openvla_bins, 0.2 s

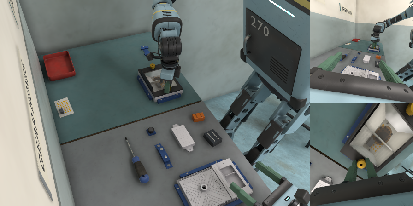R 54 -64 1198, -2 69 72, 23 -70 67, 25. L 251 199 772, -65 -51 57, 76 -34 56, 110. Base. Camera 873, 2 -69 -72

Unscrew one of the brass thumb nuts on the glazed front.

128 128 128 128 64 61 1 128 128 128 128 128 128 255 128 128 128
